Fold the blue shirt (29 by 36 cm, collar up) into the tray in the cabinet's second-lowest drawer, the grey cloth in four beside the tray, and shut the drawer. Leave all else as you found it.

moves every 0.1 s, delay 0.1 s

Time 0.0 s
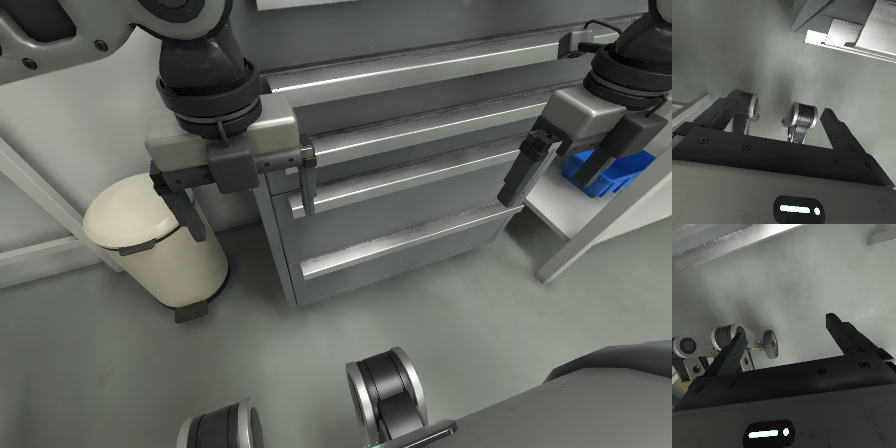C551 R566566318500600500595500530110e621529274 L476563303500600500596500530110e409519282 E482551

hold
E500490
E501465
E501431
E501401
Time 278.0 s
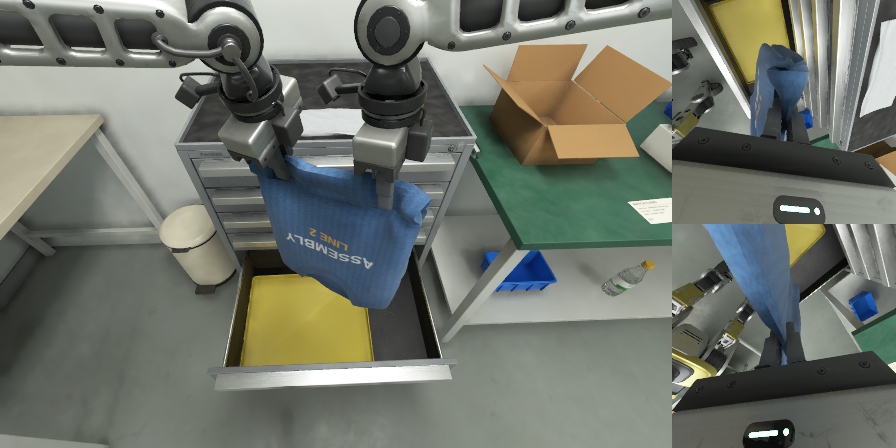C550 R517574322509599495544500590008e577502299 L480574340511597523542474587009e409511298 E500550

hold
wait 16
R497499499499501500500 L498499501500501500500
R494499499499502501500 L496498502499503501500
R491498499498504501500 L494498504499504501500
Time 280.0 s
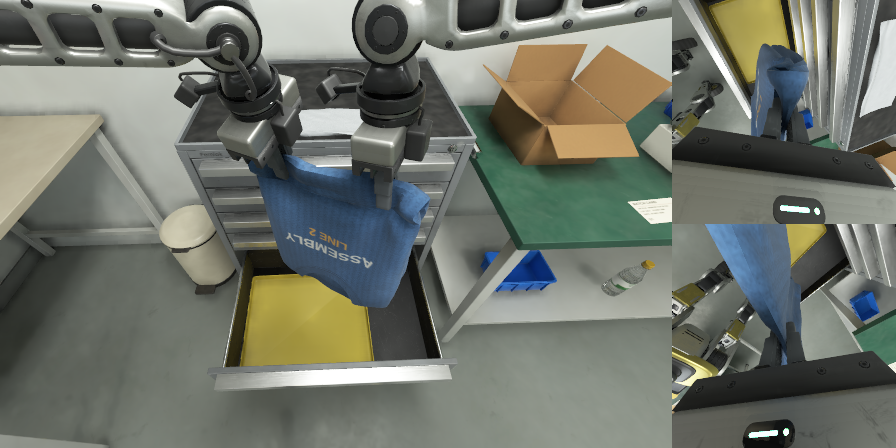C550 R517574322509599494544501590008e577502299 L480574340511597523543474587009e408511298 E500550

R490497498498505501500 L493498504499505501500
R488497497497506501500 L492497505499506501500
R486497497497507502500 L491496506498507501500
R484497497497508503500 L490496506498508501500
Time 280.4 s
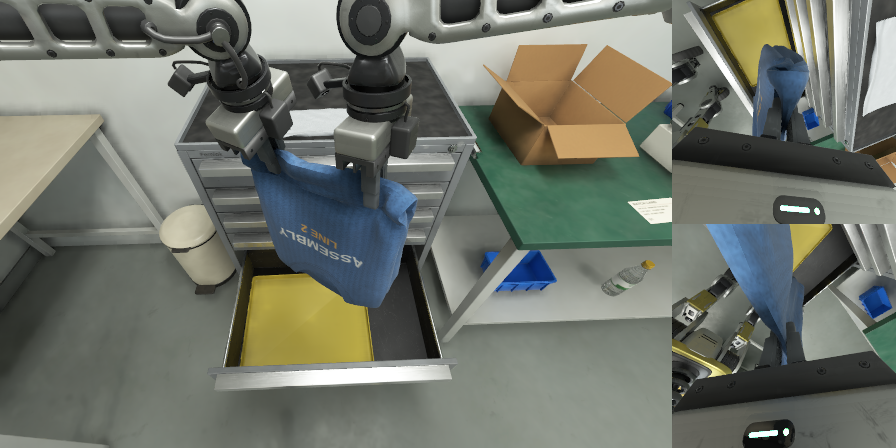C550 R512573321507599490551505586008e574503300 L476573342512597520550477584009e407511297 E500550

R482496497496509503500 L488496507498509501500
R481495496496509502500 L488495507498509501500
R481495497496509503500 L488495507498509502500
R481495497496509503500e489499502 L488495507498509502500
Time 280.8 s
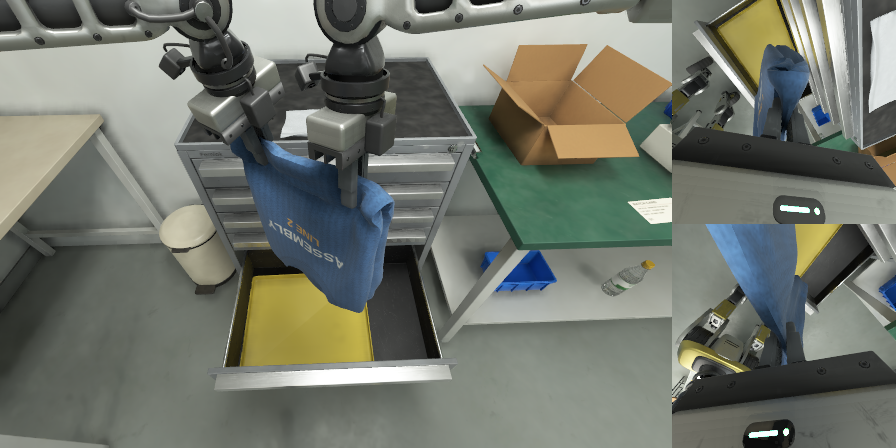C550 R504571320501599485561511578008e570504302 L471571345513598516560480577009e405512296 E500550

R480496497497509503500 L489495508498509502500
R479496497497510503500 L489496507498510502500
R479495497496510504500 L489496506498510502500
R480495497496509504500 L489495506498509502500
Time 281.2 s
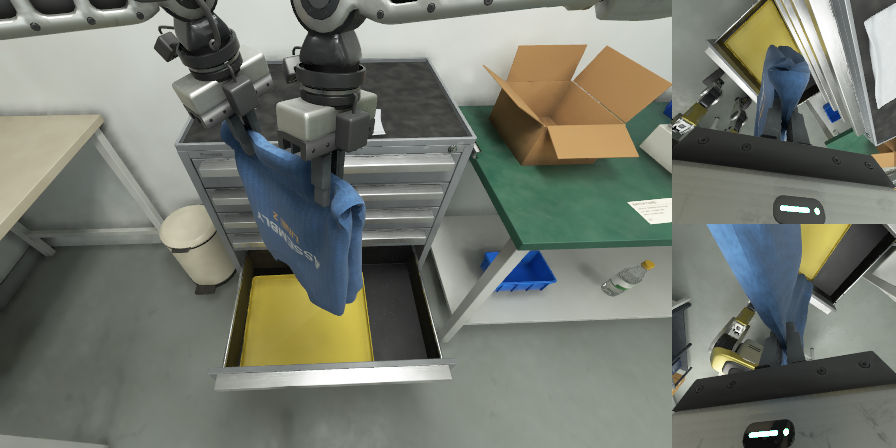C550 R495570319494598480571518568008e565504303 L467570349512599511571484568009e405513296 E500550

R480495497497509504500 L489495507499509502500
R479495498497509504500 L489496506499509503500
R479495498497509504500e490499500 L489496506498509503500
R479496498497509504500 L490495506498510502500
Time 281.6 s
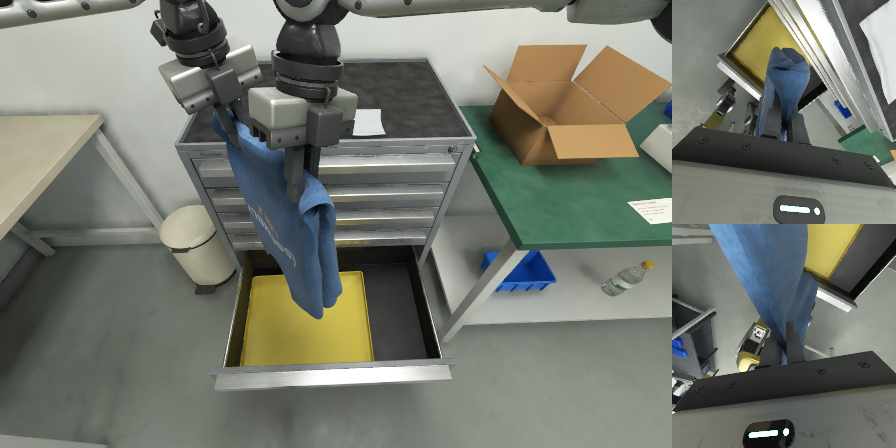C550 R487568318487596477577525559008e561506304 L462568351510599508579488560009e405513296 E500550

R478495499498510504500 L489494505499509502500
R478495499498509504500 L488495505499509502500
R478495499497508505500 L487495506499509502500
R477495500497508505500 L488495506499508502500
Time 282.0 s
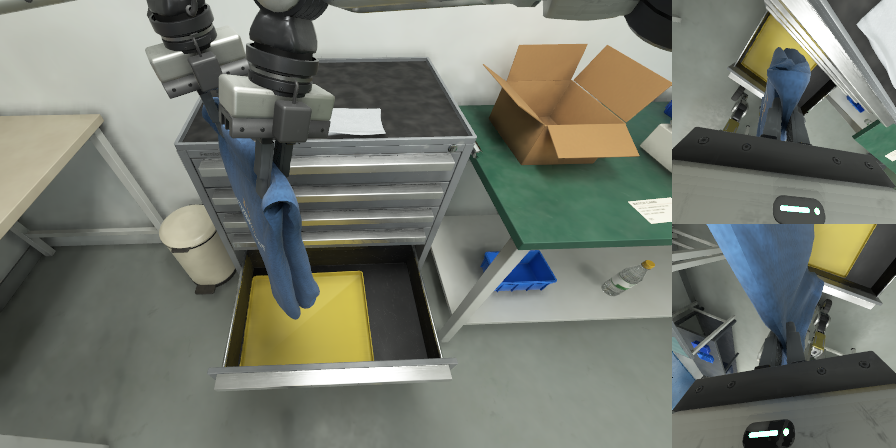C550 R477565318477594476583532545008e556505304 L457565354507600504588492547009e406512297 E500550

R477494500498509504500 L488494505499508503500
R476494500498508504500e488498499 L487494504499508503500
R477494500498508505500 L486494504500508502500
R477495501498508505500 L486495505500508502500
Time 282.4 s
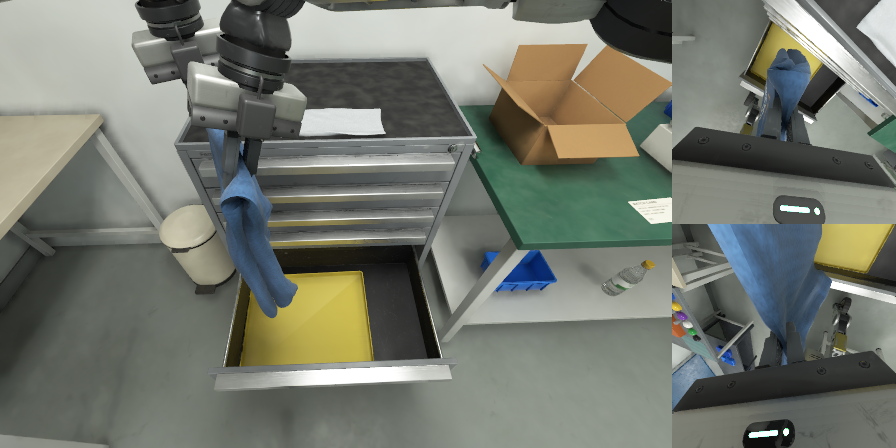C550 R466563318468592476586539534008e551506304 L451563356504600502593496537009e407512297 E500550

R476495501498508505500 L487494505499507502500
R476494501499508505500 L487494504499508502500
R476494501499508505500 L487494504500508503500
R476494501499508505500 L487494504500508503500
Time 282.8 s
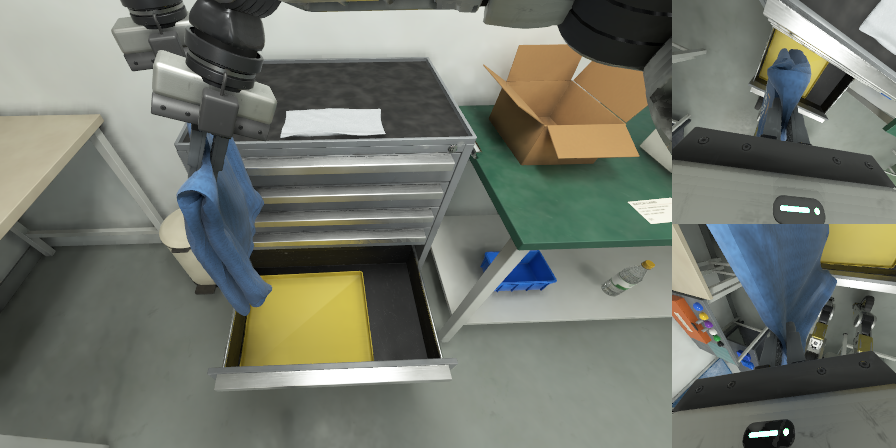C550 R457561318460589478586545524008e546507304 L446561358502600500596498527009e407511297 E500550

R477494501499508506500e488499499 L487495503499508502500
R477494502499507506500e489499498 L487495503499508502500
R477494501499507505500e488500498 L488495503500507502500
R479495501499507504500e488501498 L489495503500507502500
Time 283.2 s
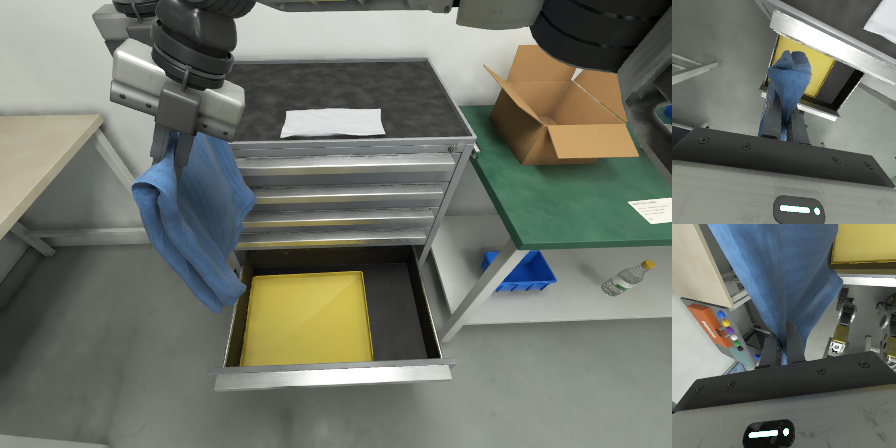C550 R446558319450585482584552513008e541507303 L440558360498600500599502514009e407511297 E500550

R482496501500506504500e491500498 L489496502500506502500
R485496502500505504500e493500498 L491496502500505502500
R487496501500505504500e493499499 L493496502500504502500
R489497501499504503500 L495497502500504501500
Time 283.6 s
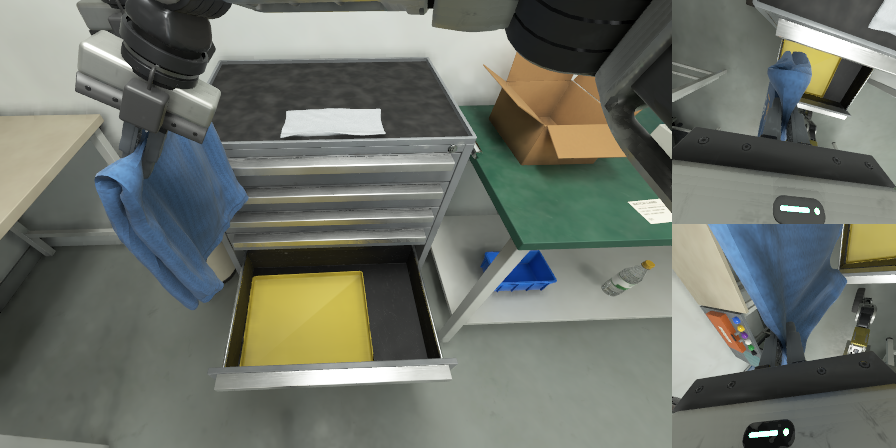C550 R439557320445582486582556506008e537507302 L436557361496600500600504507009e406510296 E500550

R491498501500503502500 L496498501500503501500
R495499501500502501500 L497499500
L499499500500501500500
hold
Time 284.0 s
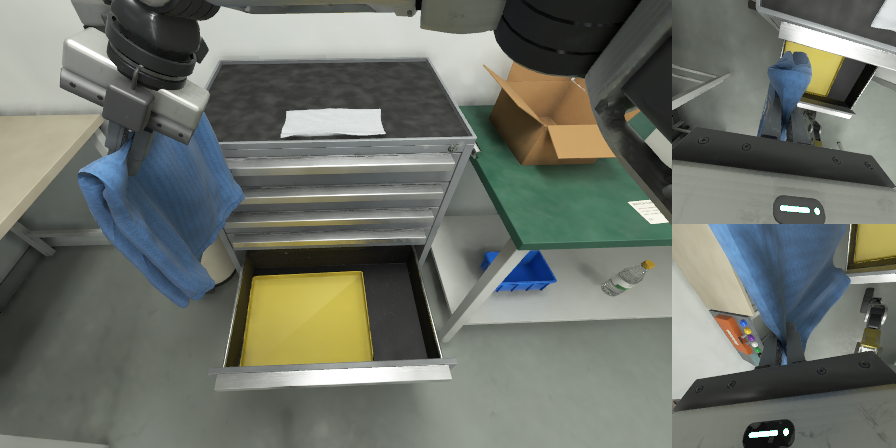C550 R435556320442581488581559502008e535507302 L434556361494600500600506503009e407510296 E500550

L500500500
hold
hold
hold
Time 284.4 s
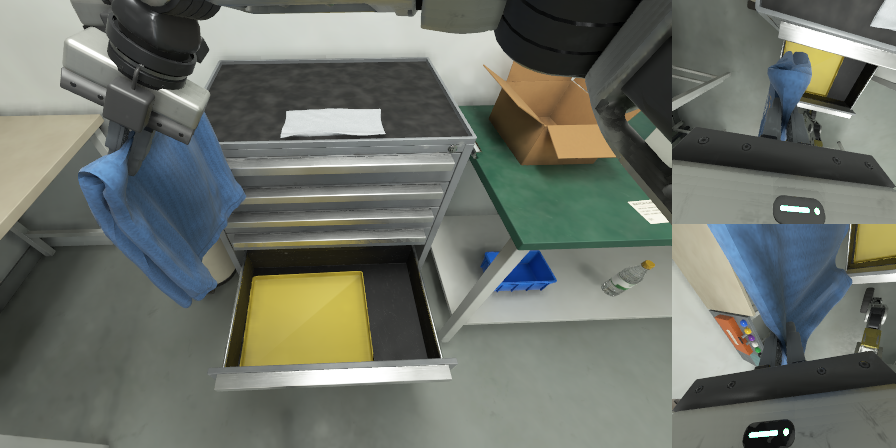C550 R435556320442581488581559502008e535507302 L434556361495600500600505503009e406510296 E500550

hold
hold
hold
hold
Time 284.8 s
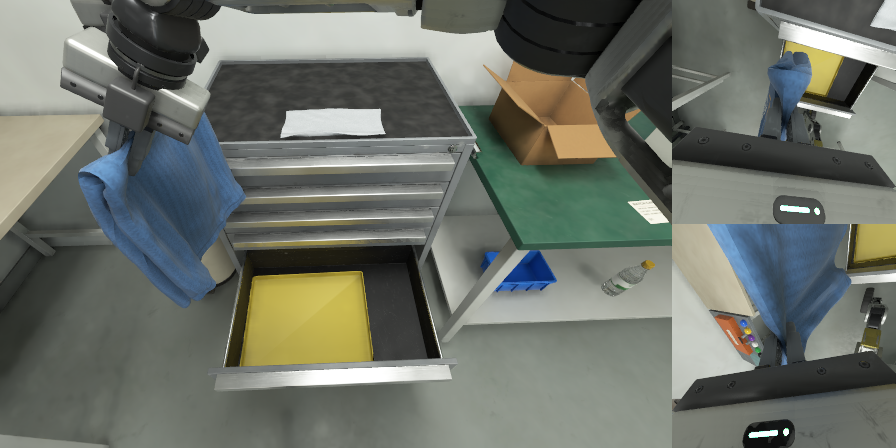C550 R435556320442581488581559502008e535507302 L434556361495600500600505503009e406510296 E500550

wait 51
R500501499 L500501500
R500504499e500504500 L500504500e501502500
R500509500e500509500 L500509500e501507500
R500513500e500514500 L500512500e501512500
R500516500e500517500 L500516500e501517500
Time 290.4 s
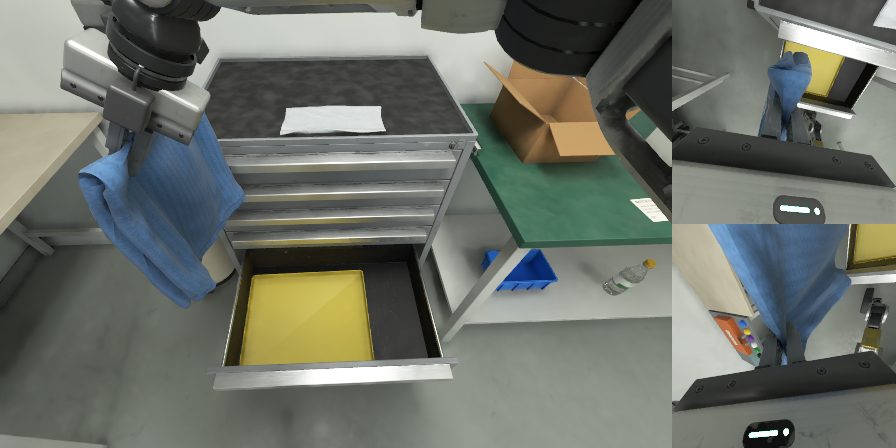C550 R435556320442581488581559502008e535507302 L434556361495600500600505503009e406508296 E500550

R500520500e500521500 L500520500e500521500
R500524500e500523501 L500524500e500523500
R500527500e500525501 L500528500e499524500
R500526500e500525501 L500526500e499524500
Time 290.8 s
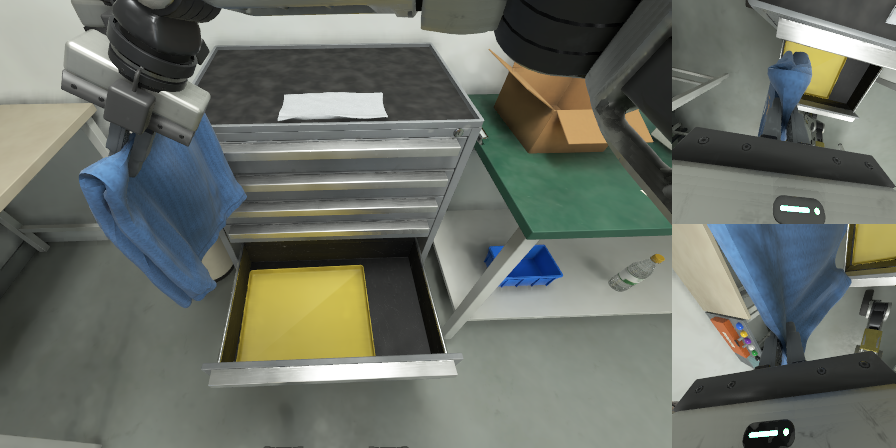C550 R435557320442581488581559502008e535506302 L434556361495600500600505503009e406508296 E500550

R500524500e500523501 L500524500e500523500
R500521500e500522500 L500521500e500522500
R500521500e500522500 L500521500e500522500
R500521500e500522500 L500521500e500521500
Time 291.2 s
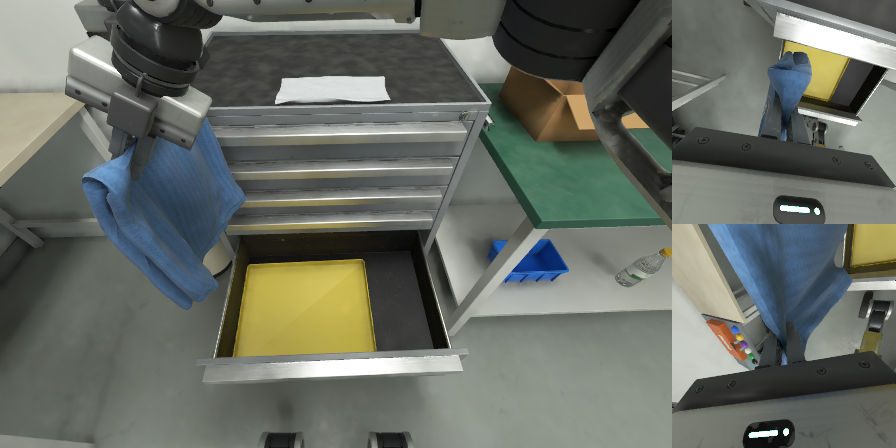C550 R435557320442581488581559502008e535507302 L434557361495600500600505503009e406508296 E500550

R500521500e500522500 L500521500e500521500
R500522500e500522500 L500521500e500522500
R500522500e500522500 L500522500e500522500
R500521500e500521500 L500521500e500522500
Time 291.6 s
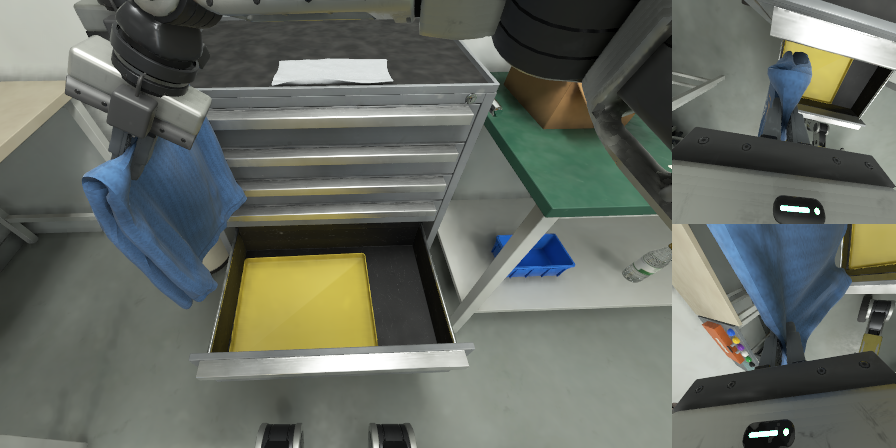C550 R435557320442581488581559502008e535507302 L434557361495600500600505503009e406508296 E500550

R500521500e501521500 L500521500e500521500
R500520500e501521500 L500520500e501520500
R500522500e501523500 L500522500e500522500
R500522500e501523500 L500522500e500523500
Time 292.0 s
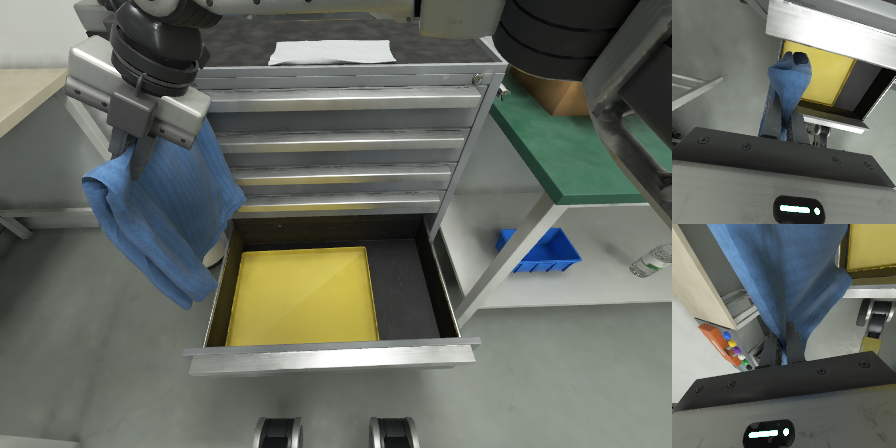C550 R435557320442581488581559502008e535507302 L434557361495600500600505503009e406508296 E500550

R500522500e501522500 L500522500e500523500
R500520500e501521500 L500521500e500521500
R500519500e501520500 L500520500e500520500
R500521500e501520500 L500520500e500520500
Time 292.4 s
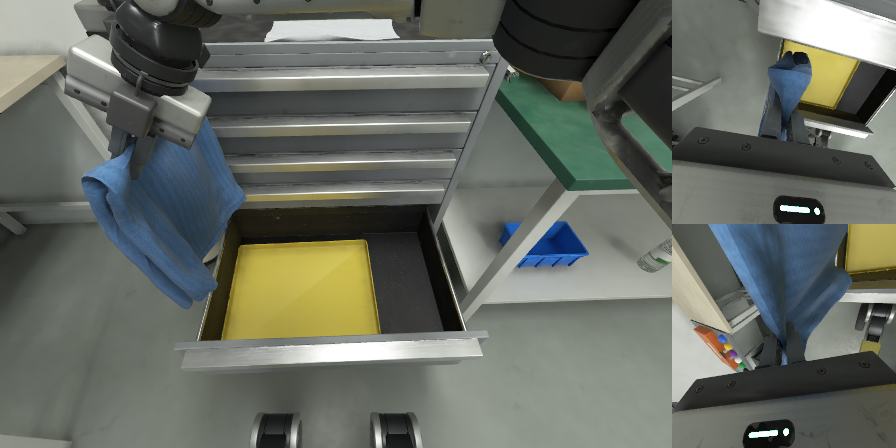C550 R435557320442581488581559502008e535507302 L434557361495600500600505503009e406509296 E500550

R500520500e500520500 L500519500e500520500
R500520499e500521500 L500520500e500520500
R500520500e501521500 L501520500e501520500
R500521500e501521500 L501521500e500521500
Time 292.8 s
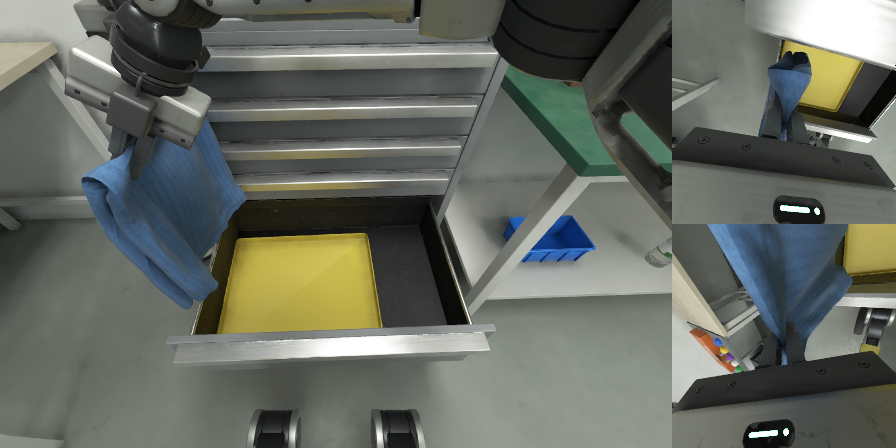C550 R435557320442581488581559502008e535508302 L434557361495600500600505503009e406510296 E500550

R500519500e501520500 L500520500e500520500
R500516500e500519500 L499517500e501519500
R500512500e500515499 L500512500e501516500
R500507500e500509499 L501507500e501510500
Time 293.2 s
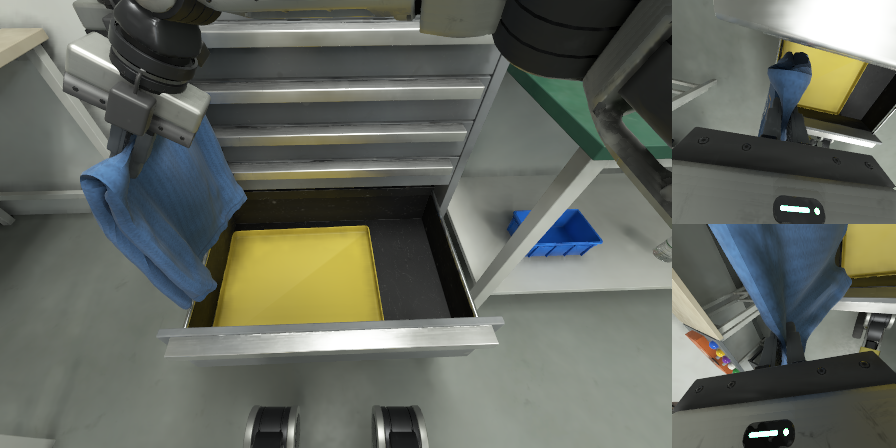C550 R435556320442581488581559502008e535507302 L434556361495600500600505503009e406508296 E500550

R500503500
hold
hold
hold
hold
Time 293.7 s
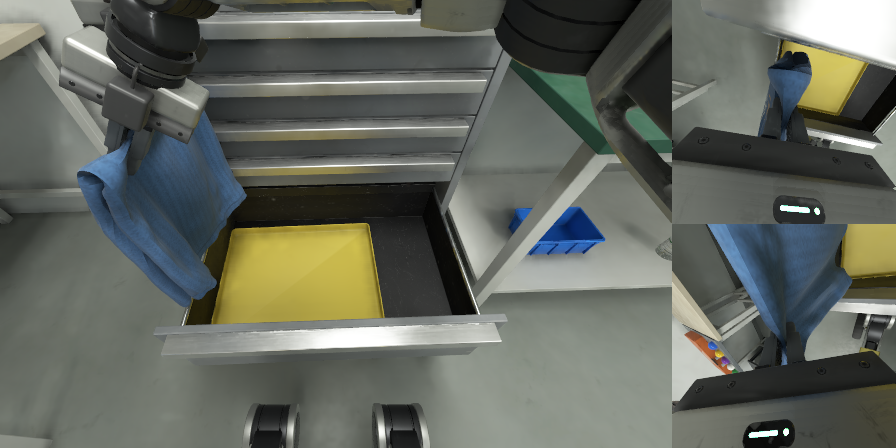C550 R435556320442581488581559502008e534507302 L434556361495600500600505503009e407509296 E500550

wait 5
R502500500499500501500 L501500500500501502500
R503500500 L503500501500501505500
R505499501500500502500 L505500501500500507500
R505499501 L505500501499500507500
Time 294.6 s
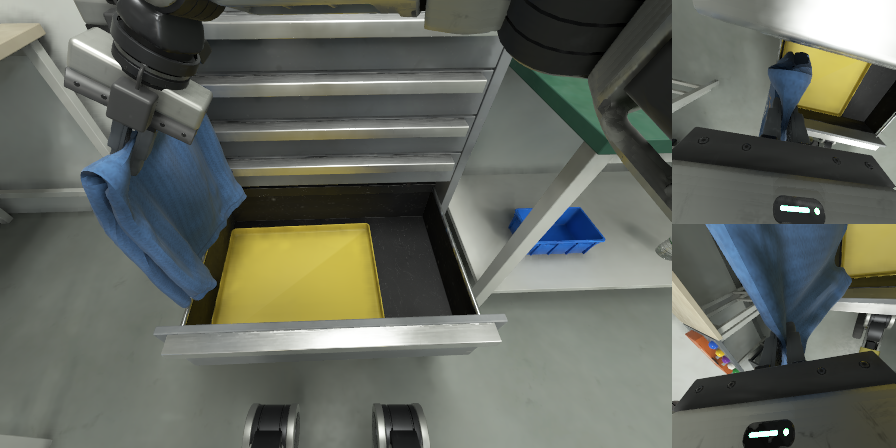C550 R436556320441580487581559502008e536508302 L435556361492600500600508502009e408509297 E500550

R505500501 L505500501499500507500
R505500500499500501500 L505500501500500507500
R505500501499500502500 L504500501500500507500
R504500501500500502500 L503500501500500506500
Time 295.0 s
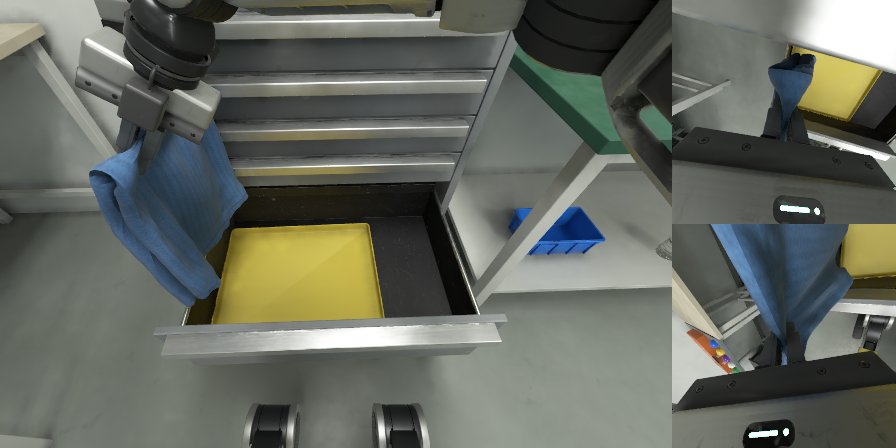C550 R438556320440579487580561502008e539508303 L437556362481598499598519503009e413507299 E500550

hold
hold
L500500500
hold
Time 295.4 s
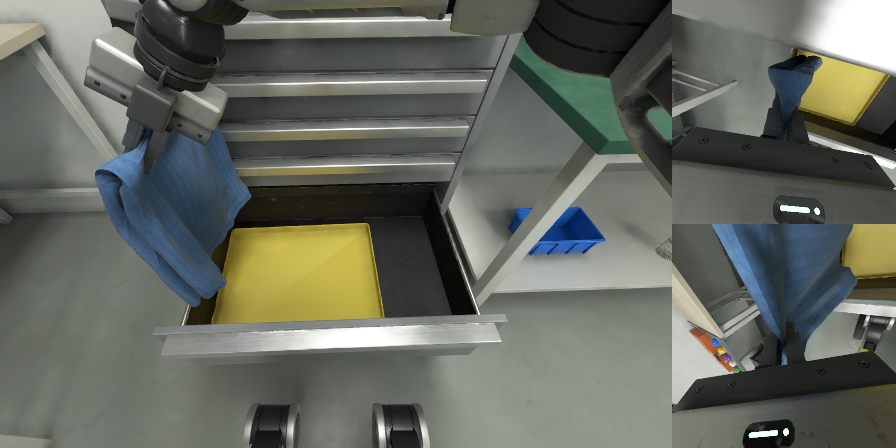C550 R439556321439578488579562503008e540508303 L437556362476597499597524503009e415507300 E500550

L501500500500500501500
hold
R500504500e500503500 L500504500e500503500
R500511500e500510500 L499510500e500510500
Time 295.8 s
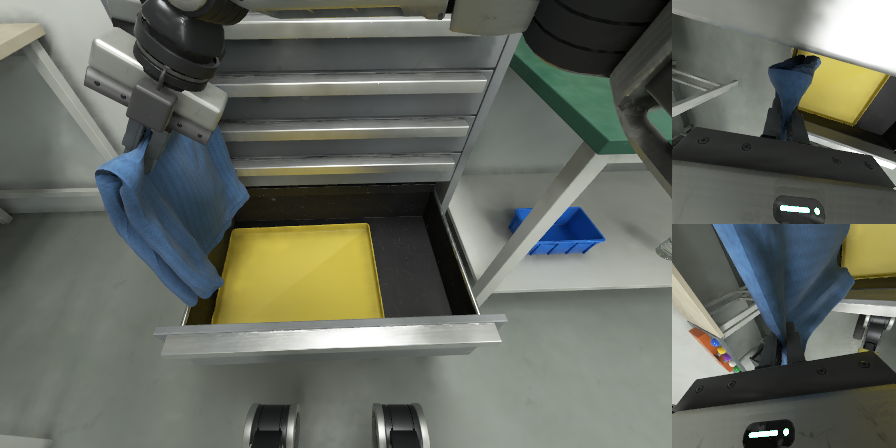C550 R439556321439578488579562503008e540508303 L438556362476597499597524503009e415507300 E500550

R500518500e500517500 L499518500e500518500
R500523500e500522500 L500523500e500522500
R500525500e500524501 L500526500e499523500
R500523500e500523501 L500524500e499522500
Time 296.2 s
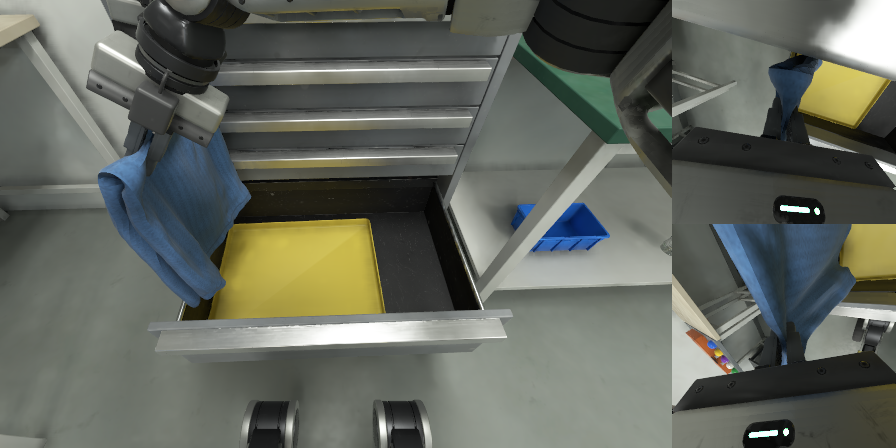C550 R439556321439578487579562502008e540509303 L438556362476597499597524503009e415509300 E500550

R500520500e501521500 L500520500e500520500
R500520500e500521500 L500520500e500520500
R500520500e500520500 L500519500e500520500
R500519500e500520500 L500520500e500520500
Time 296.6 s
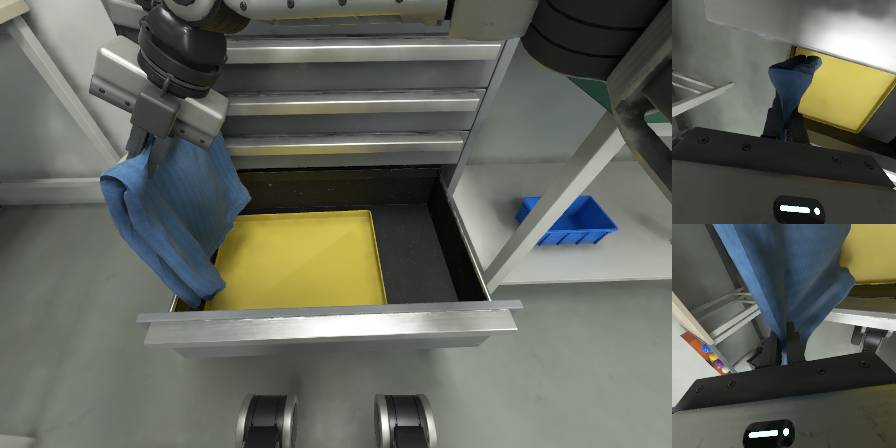C550 R439557321439578488579562503008e540509304 L438558362476597499597524503009e415508300 E500550

R500519499e500520500 L500520500e500520500
R500519500e500520500 L500519500e500519500
R500516500e500518500 L500516500e501518500
R500511500e500514499 L500510500e502515499
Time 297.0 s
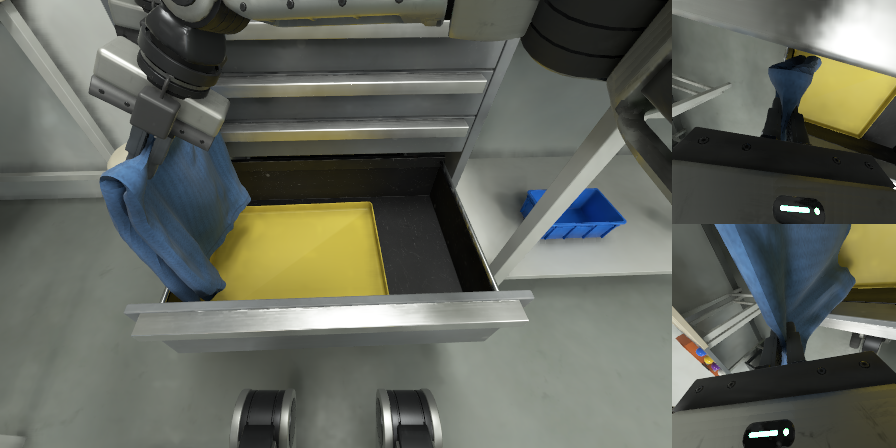C550 R439558321439578488579562503008e540509304 L438558362476597499597524503009e415508300 E500550

Re500507499
hold
hold
hold
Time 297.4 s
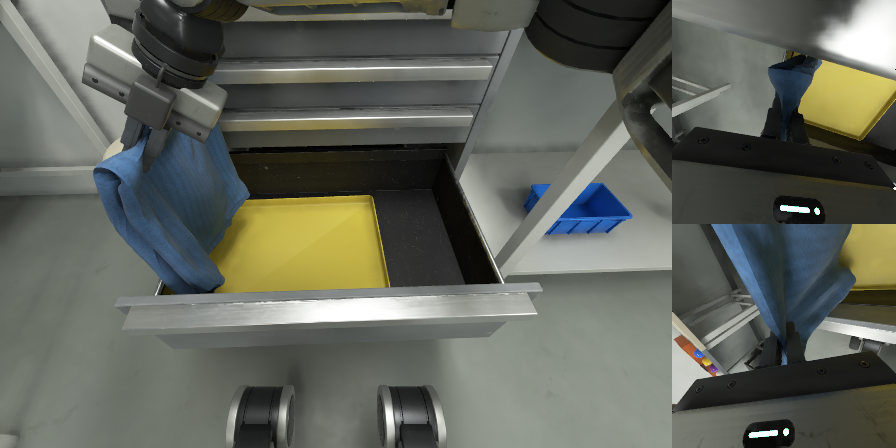C550 R439555321439578488579562503008e540507303 L438555362476597499597524503009e415507300 E500550

L500501500
hold
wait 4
R498500500 L498501500
R496501500 L496501500
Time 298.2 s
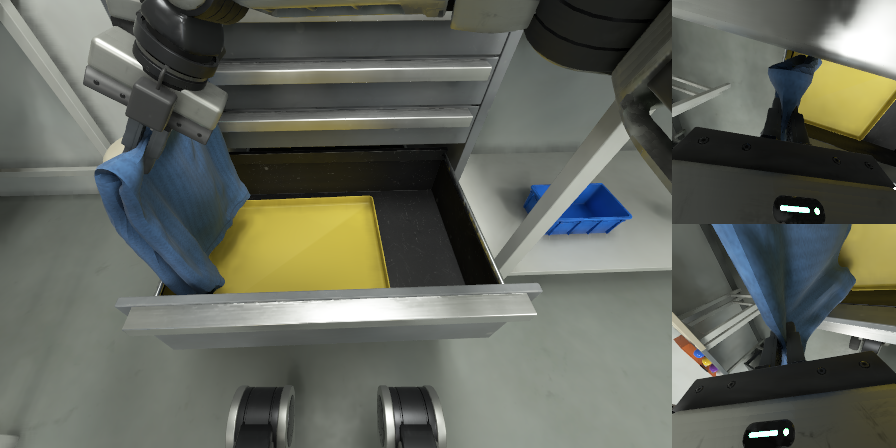C550 R439556321439578488579562503008e540508303 L438556362476597499597524503009e415507300 E500550

R494502501 L494501501
R493502501 L492502501500501500500
R491502501 L491503501
R490503501 L491503501
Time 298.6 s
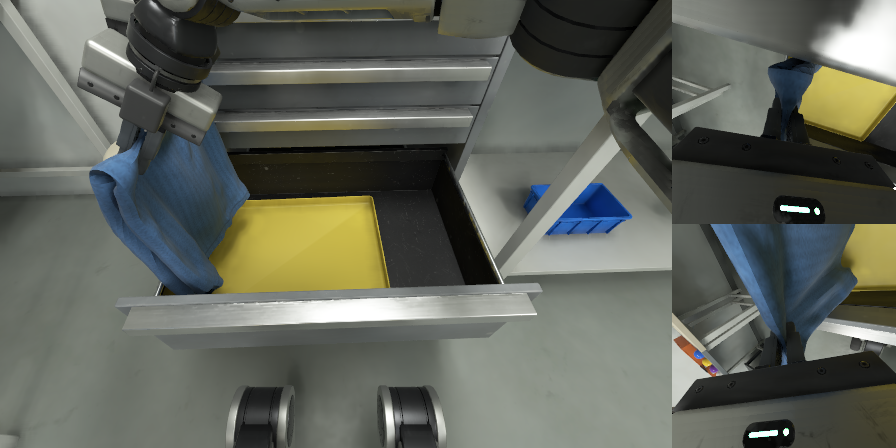C550 R437556321439578487579562503008e538509303 L435556362476597499597524503009e414507299 E500550

R491504501 L492503501
R493505501 L493505501
R499508501500501500500 L499508501
R505511501 L505512501
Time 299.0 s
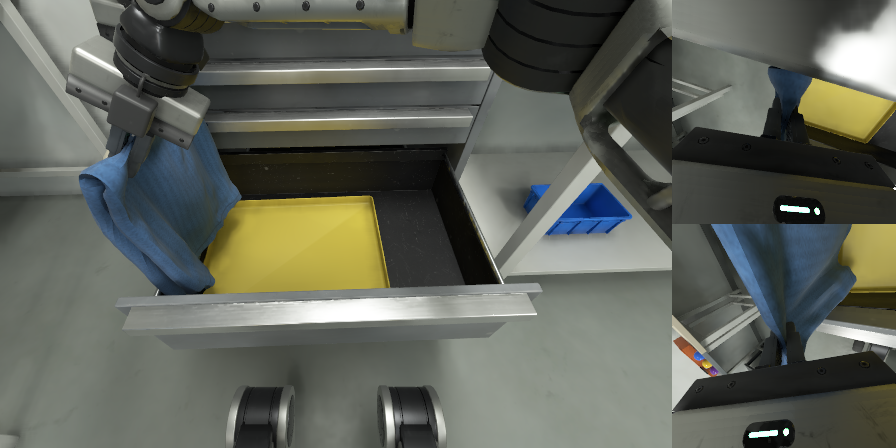C550 R433558322439578487579562503008e534511302 L432558363476597500597524503009e412508299 E500550

R508512501 L508513501
R509513501 L509512501
R510512501 L510511500
R511510501 L511511500
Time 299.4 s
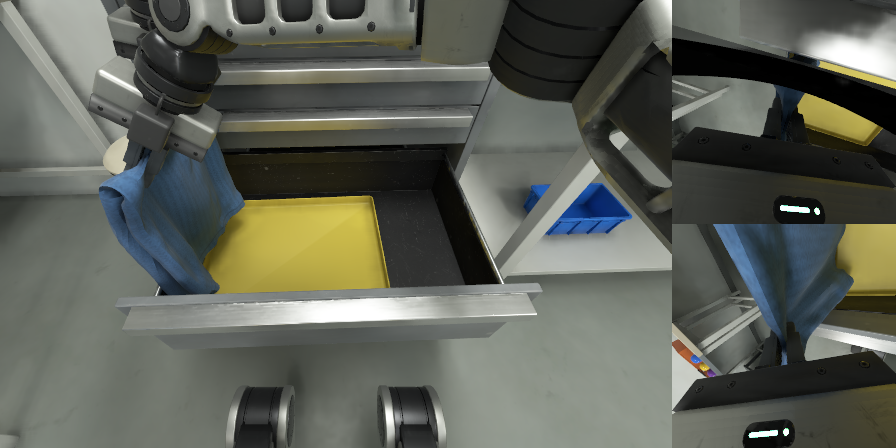C550 R436563322439578488579561502008e536513304 L434563363476597499597524503009e413510300 E500550

R512510500 L512510501
R512510500 L512510501
R510511501e509501502 L510511500
R508512500 L509512500
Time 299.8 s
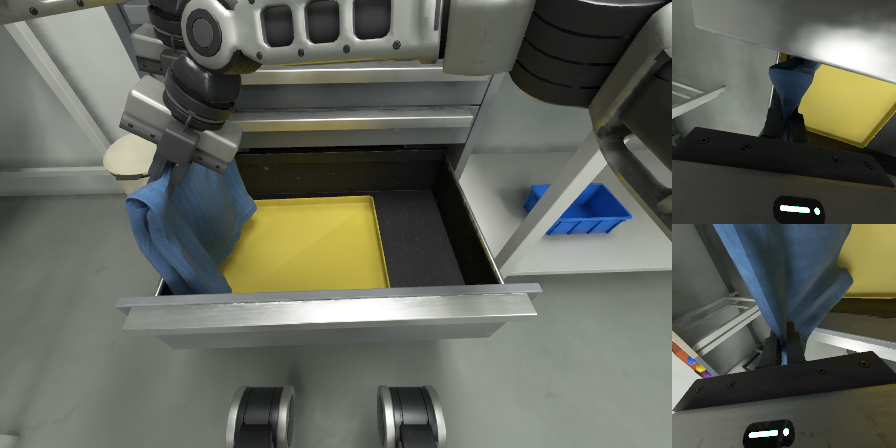C550 R441568322439578488579562502008e542514305 L439568363476597499597524503009e416512302 E500550

R507513500 L508513500
R507514500 L507514500
R507514500 L506514500
R507514500 L506513500
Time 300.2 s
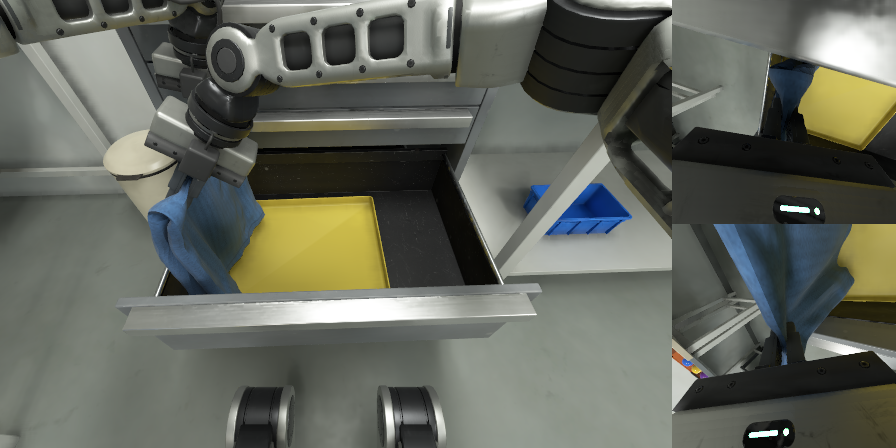C550 R444574322439578488579561502008e544516306 L443574363476597499597524503009e418515303 E500550

R507514501 L507514500
R507513500 L508514501
R509512500 L509512501
R511510501 L510510500
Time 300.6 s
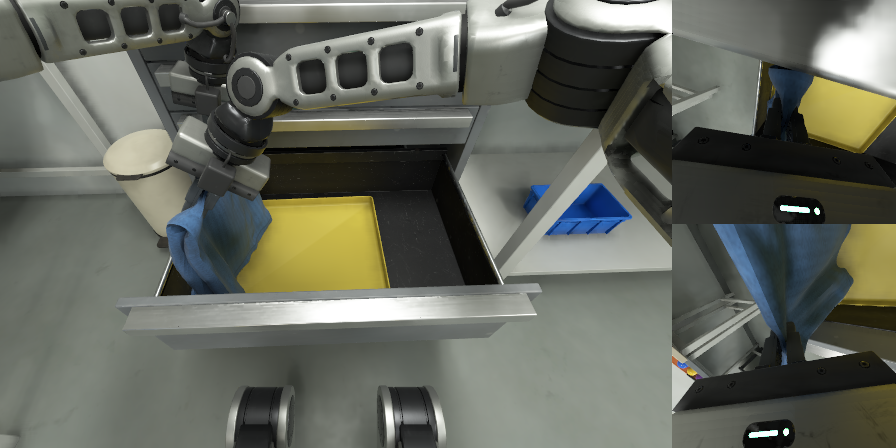C550 R447580322439578488579562502008e547519307 L446580363476597499597524503009e420518304 E500550

R512509501 L512509501
R513509501 L513508501
R513508500e509501501 L513508501
R513508500e511499500 L513508500
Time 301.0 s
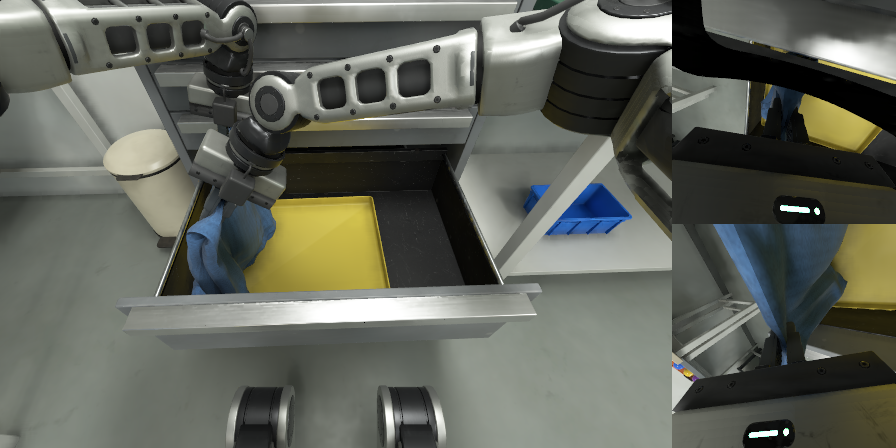C550 R452584323439578488579562502008e552522307 L451584364476597499597524503009e423521305 E500550

R513508501 L513508500
R513509501 L513509501
R513509501 L512509501
R513509501 L512509501
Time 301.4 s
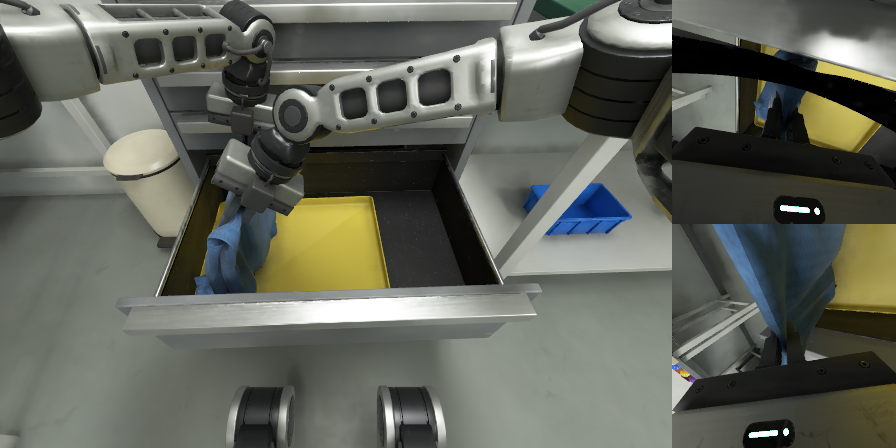C550 R458588323439578488579562502008e556522307 L457588364476597499597524503009e428523307 E500550

R512509500 L512509501
R512510501 L512510500
R511510501 L512510500500500501500
R512510501 L512510501
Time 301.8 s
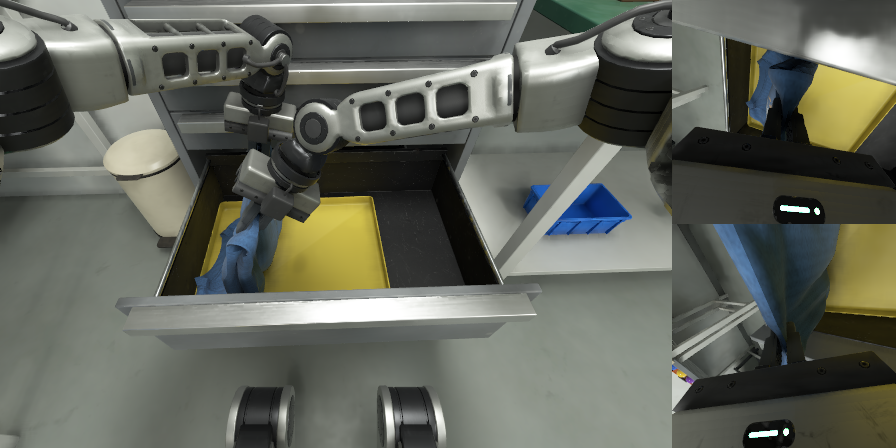C550 R463592323439578488579561502008e561525307 L462592364476597499597524503009e433525308 E500550

R512510500 L512510501
R512510500 L511510500
R511509500 L511509500500501501500
R510508501 L510508501
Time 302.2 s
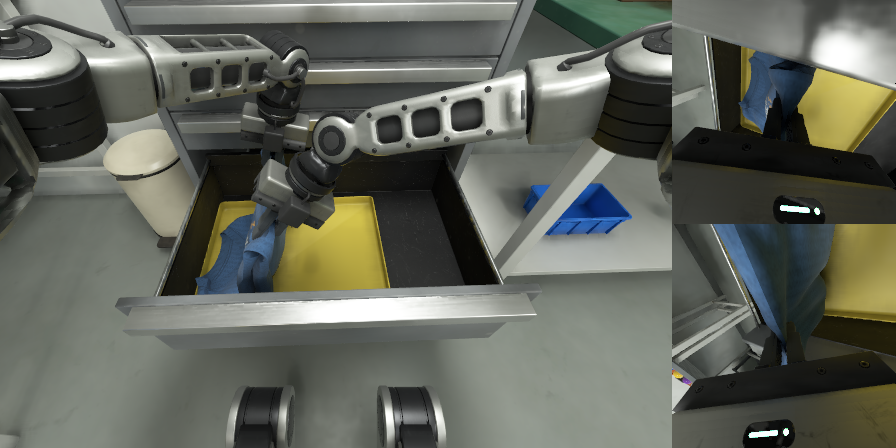C550 R468596323439578488579562502008e565527307 L467597364475597499597525503009e438528308 E500550

R509508501 L509508501
R508507500 L508507500
R507506500 L507505500
R506505500 L506505500500500501500
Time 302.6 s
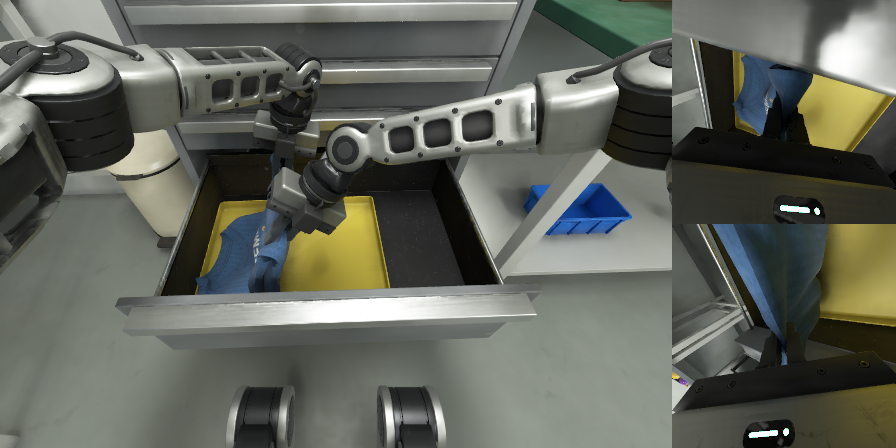C550 R472599323439578488579561502008e568529306 L471600364475597499597525502009e443531308 E500550

R505504500 L505505500
R504503500 L504503500
L502501501
hold
